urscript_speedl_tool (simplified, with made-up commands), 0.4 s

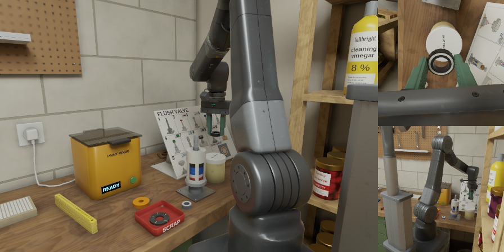R 103 214 873, 0 100 1, -86 0 50, 40. Base. Camera 417, 0 21 98, 100 0 0

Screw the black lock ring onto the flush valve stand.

speedl(in_tool([0.230, 0.052, -0.085, 0.00, 0.00, -1.54]), a=5)
rq_move(181)
set_base([0.000, 0.000, 0.000])
